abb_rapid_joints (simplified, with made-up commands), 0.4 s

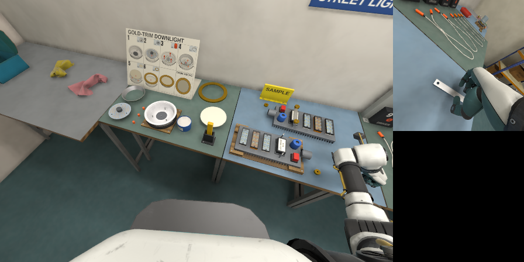R joints 11 41 59 2 -73 88, 345 -674 20, 0 0 -100, -14 -99 0, 14, tips 17 26 107, 17 68 108, 6 43 74, -10 40 66, -21 39 60. Torso joints 437. Base. Camera 63 -2 709, 57 4 -82, 7 -100 0
MoveAbsJ [11.1,40.6,58.9,2.4,-72.8,88.5], v10, fine, tool0;
g_MoveTo 14.1;
Set_thumb [17.0,26.5,106.7];
Set_index [17.1,67.9,107.7];
Set_middle [6.1,43.4,74.0];
Set_ring [-9.8,40.1,66.2];
Set_little [-21.4,39.4,60.0];
Set_torso [436.9];
Set_base [0.0,0.0,0.0];

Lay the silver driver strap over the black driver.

MoveAbsJ [13.7,38.3,52.3,-0.5,-68.2,88.4], v80, fine, tool0;
g_MoveTo 14.3;
Set_thumb [17.1,26.4,106.7];
Set_index [16.9,67.9,107.7];
Set_middle [6.1,43.5,74.2];
Set_ring [-9.9,40.0,65.5];
Set_little [-21.3,39.4,60.1];
Set_base [-0.1,0.1,0.0];
